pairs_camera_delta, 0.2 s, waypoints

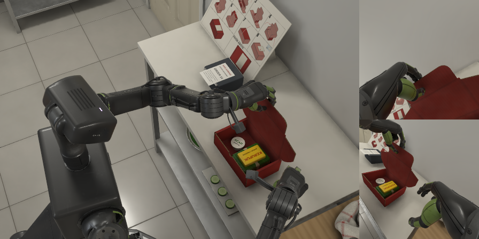R 292 194 1352, -7 35 93, 65 -70 31, 70, tips 15 5 124, 24 89 126, 6 89 125, -10 41 66, -21 39 60. L 276 -47 1465, 52 27 81, -70 67 23, 13, tips 15 -33 125, 24 -61 125, 6 -61 125, -10 -40 66, -22 -39 59. Base. Camera 2244, -2 -60 -80

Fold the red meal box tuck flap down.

R: position x=+0 y=-1 z=+0 grip=-1 thumb thumb_x=+0 thumb_y=+0 thumb_z=+0 index index_x=+0 index_y=+0 index_z=+0 middle middle_x=+0 middle_y=+0 middle_z=+0 ring ring_x=+0 ring_y=+0 ring_z=-1 little little_x=+0 little_y=+0 little_z=+0 | L: position x=-6 y=+3 z=-1 rotation rx=+4.2 ry=+6.6 rz=-5.0 grip=-12 thumb thumb_x=+0 thumb_y=-6 thumb_z=+0 index index_x=+0 index_y=+6 index_z=+0 middle middle_x=+0 middle_y=+6 middle_z=+0 ring ring_x=+0 ring_y=+1 ring_z=-1 little little_x=+0 little_y=+0 little_z=+0 | base forward=+0 left=+0 turn_left=+0.0
